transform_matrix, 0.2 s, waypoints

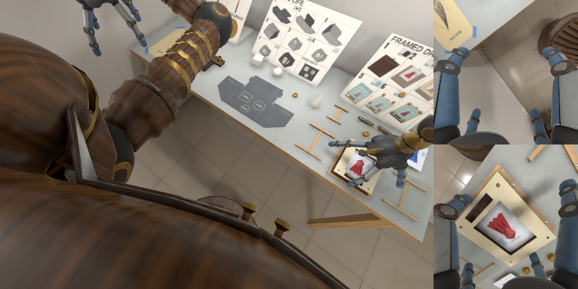R 573 -393 34, 0 0 -100, 98 -21 0, 187, tips 0 -103 179, 137 0 165, 0 103 179, -137 0 165. L 501 639 317, 0 0 -100, 0 -100 0, 195, tips 0 110 179, 110 0 179, 0 -110 179, -110 0 179. Base. Camera 91 27 724, 38 20 -90, 45 -89 0
right matrix: 0.213 0.977 0.001 0.573 0.977 -0.213 -0.004 -0.393 -0.004 0.002 -1.000 0.034; gripper: 0.187; thumb: 0.000 -0.103 0.179; index: 0.137 0.000 0.165; middle: 0.000 0.103 0.179; ring: -0.137 0.000 0.165
left matrix: 1.000 -0.001 -0.002 0.501 -0.001 -1.000 0.000 0.639 -0.002 0.000 -1.000 0.317; gripper: 0.195; thumb: 0.000 0.110 0.179; index: 0.110 0.000 0.179; middle: 0.000 -0.110 0.179; ring: -0.110 0.000 0.179
base: 0.000 0.000 0.000

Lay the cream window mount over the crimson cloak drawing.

right matrix: 0.213 0.977 0.002 0.573 0.977 -0.213 -0.004 -0.393 -0.003 0.003 -1.000 0.023; gripper: 0.172; thumb: 0.000 -0.101 0.180; index: 0.136 0.000 0.165; middle: 0.000 0.099 0.180
left matrix: 1.000 -0.001 -0.001 0.501 -0.001 -1.000 0.000 0.639 -0.001 0.000 -1.000 0.318
base: 0.000 0.000 0.001
